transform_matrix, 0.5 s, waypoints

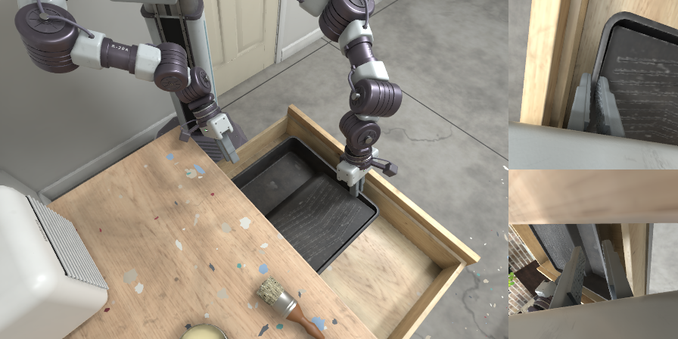R 449 274 104, 46 45 -77, -54 -54 -64, 27. L 495 623 50, 25 23 -94, 71 -70 1, 10. Camera 866 361 785, -50 -3 -86, -8 100 0
right matrix: 0.706 -0.542 0.456 0.449 -0.708 -0.541 0.453 0.274 0.002 -0.643 -0.766 0.104; gripper: 0.027
left matrix: 0.658 0.711 0.250 0.495 0.671 -0.704 0.233 0.623 0.341 0.014 -0.940 0.050; gripper: 0.010

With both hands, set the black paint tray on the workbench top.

right matrix: 0.702 -0.545 0.458 0.473 -0.712 -0.539 0.450 0.296 0.001 -0.642 -0.767 0.051
left matrix: 0.663 0.708 0.244 0.495 0.667 -0.706 0.238 0.623 0.341 0.004 -0.940 0.050; gripper: 0.000
